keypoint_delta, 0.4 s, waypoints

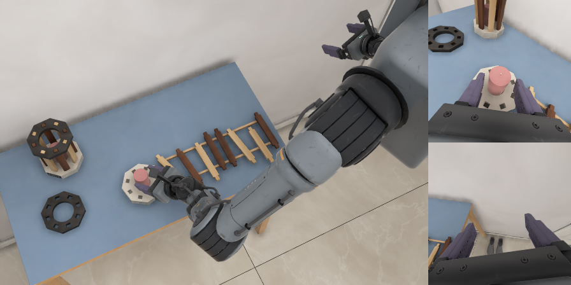R 395 1206 950, -44 62 65, 75 -15 65, 94. L -178 1404 577, -68 59 44, 53 -2 85, 57. Base. Camera 1493, 2 90 45, 100 -2 0

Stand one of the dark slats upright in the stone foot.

R500500500500500500500500500 L543461482491475512525529508 B500500500
